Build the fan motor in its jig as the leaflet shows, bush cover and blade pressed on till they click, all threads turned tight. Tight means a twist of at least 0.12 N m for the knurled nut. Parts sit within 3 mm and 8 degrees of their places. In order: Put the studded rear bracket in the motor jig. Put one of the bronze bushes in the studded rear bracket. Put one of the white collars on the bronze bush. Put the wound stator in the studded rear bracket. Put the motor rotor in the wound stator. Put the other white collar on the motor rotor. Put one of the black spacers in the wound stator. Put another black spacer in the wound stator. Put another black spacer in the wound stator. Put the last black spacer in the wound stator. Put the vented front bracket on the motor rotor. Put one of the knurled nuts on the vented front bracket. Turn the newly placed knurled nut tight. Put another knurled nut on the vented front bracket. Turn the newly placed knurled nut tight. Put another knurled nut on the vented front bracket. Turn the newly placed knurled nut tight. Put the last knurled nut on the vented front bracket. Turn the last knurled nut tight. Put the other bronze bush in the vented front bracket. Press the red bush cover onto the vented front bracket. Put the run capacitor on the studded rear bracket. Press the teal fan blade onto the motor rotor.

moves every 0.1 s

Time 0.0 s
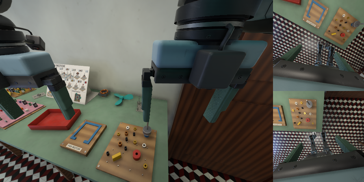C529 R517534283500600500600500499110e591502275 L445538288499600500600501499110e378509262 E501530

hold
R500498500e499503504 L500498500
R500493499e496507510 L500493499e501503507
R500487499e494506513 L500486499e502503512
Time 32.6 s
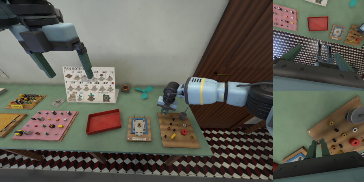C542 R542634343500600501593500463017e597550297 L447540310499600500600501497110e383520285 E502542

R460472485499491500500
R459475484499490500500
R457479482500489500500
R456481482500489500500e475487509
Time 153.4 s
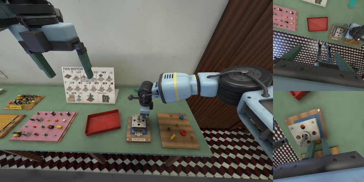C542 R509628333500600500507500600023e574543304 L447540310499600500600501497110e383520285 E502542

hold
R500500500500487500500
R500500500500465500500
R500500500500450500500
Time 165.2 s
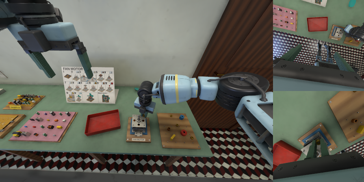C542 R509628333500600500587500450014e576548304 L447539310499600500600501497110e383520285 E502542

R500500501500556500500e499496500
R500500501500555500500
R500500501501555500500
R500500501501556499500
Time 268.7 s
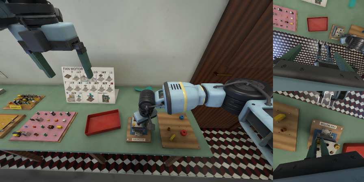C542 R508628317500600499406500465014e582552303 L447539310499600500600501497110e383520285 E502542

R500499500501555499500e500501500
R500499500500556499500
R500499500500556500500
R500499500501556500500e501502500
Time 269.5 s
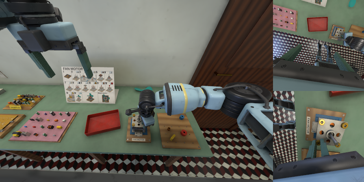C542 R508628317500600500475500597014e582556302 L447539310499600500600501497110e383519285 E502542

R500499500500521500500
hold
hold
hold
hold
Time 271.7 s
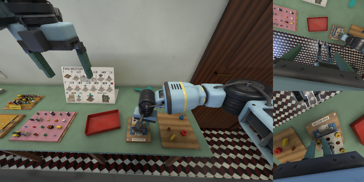C542 R508627317500600499401500511023e582553302 L447539310499600500600501497110e383519285 E502542

R500500500500445500500
R500500500500445500500e498494500
R500500500500444500500
R500500500500444500500
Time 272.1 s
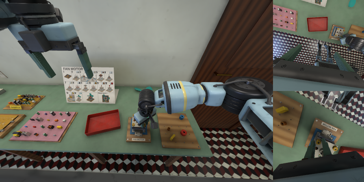C542 R508627318500600500426500433023e581551303 L447539310499600500600501497110e383520285 E502542

R501501499499444500500
R501500500499445500500
R500500501500445500500
R500500500500444500500e498494501
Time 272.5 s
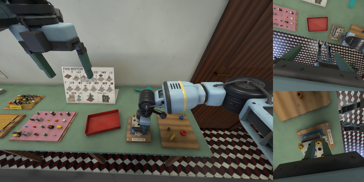C542 R508627317500600500501500400023e581551303 L447540310499600500600501497110e383520285 E502542

R500499500499444500500
R500499500499445500500
R500500500500445500500
R500500500500445500500
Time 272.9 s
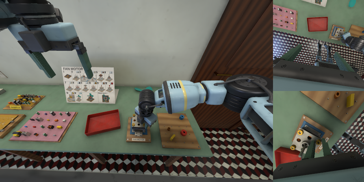C542 R508627317500600501575500434023e581549303 L447539310499600500600501497110e383520285 E502542

R500500500499445500500
R500500500499444500500e499496500
R500500500500444500500
R500500500500445500500
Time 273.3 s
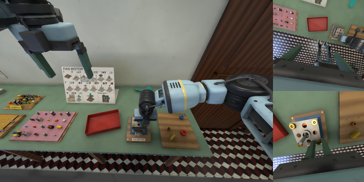C542 R508627317500600501599500513023e581548303 L447540310499600500600501497110e383520285 E502542

R500500500499445500500
R500500500499444500500
R500500500500457500500
R500500500500480500500
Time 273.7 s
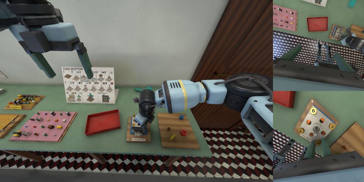C542 R508627317500600500562500578023e581548303 L447540310499600500600501497110e383520285 E502542

R500500500500495500500
hold
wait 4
R500501500
hold
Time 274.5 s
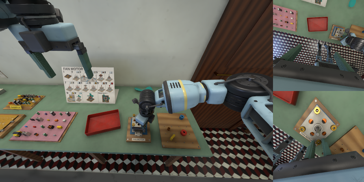C542 R508628317500600500559500581023e581548303 L447540310499600500600501497110e383520285 E502542

hold
hold
R500500500500500500487
hold
hold
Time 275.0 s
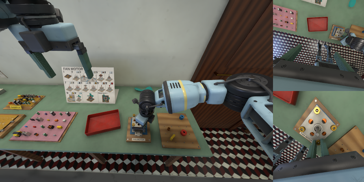C542 R508628317500600500559500581014e581548303 L447540310499600500600501497110e383520285 E502542

R500500500500500500494
R500500500500513500500e499497501
R500500500500535500500
R500500500500550500504
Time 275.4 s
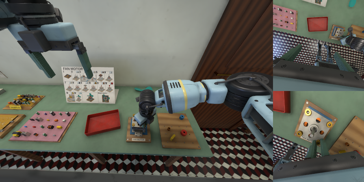C542 R508627317500600500583500556014e580547303 L447539310499600500600501497110e383520285 E502542

R500500500501555500500
R500500501501555500500
R500500501500555500500e499499500
R500499501500556500500
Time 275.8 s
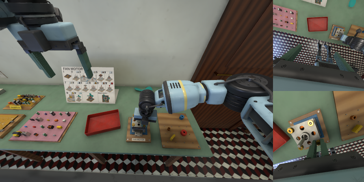C542 R508628317500600500597500476014e581548303 L447539310499600500600501497110e383520285 E502542

R500499501501556500500
R500499500501556500500
R500499500501556500500
R500499501501555500500e499500500
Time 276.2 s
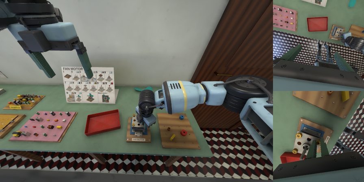C542 R508628317500600500546500411014e581550303 L447539310499600500600501497110e383520285 E502542

R500499501500555500500
R500499501501556500500
R500499500501556500500
R500499500501555500500e500501500
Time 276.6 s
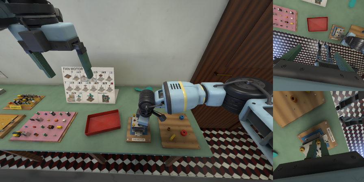C542 R508628317500600500464500407014e581551303 L447539310499600500600501497110e383520285 E502542

R500499500500556500500
R500499500501556500500
R500499500501555500500
R500499500500555500500e500501500
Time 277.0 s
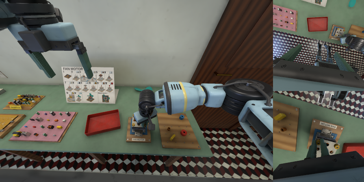C542 R508628317500600500406500465014e582553302 L447539310499600500600501497110e383520285 E502542

R500499500500555500500
R500499500501556500500
R500499500501556500500
R500499500500556500500e500502500
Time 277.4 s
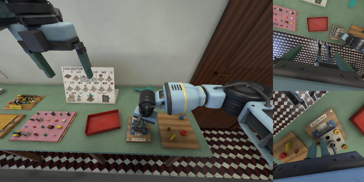C542 R508628317500600500412500547014e582554302 L447539310499600500600501497110e383520285 E502542

R500499500500556500500
R500499500500556500500
R500499500500555500500
R500499500500543500500
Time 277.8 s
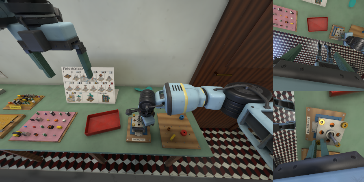C542 R508628317499600500474500597014e583556302 L447539310499600500600501497110e383520285 E502542

R500499500500521500500
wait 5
R500498500
hold
hold
R500498500500500500510
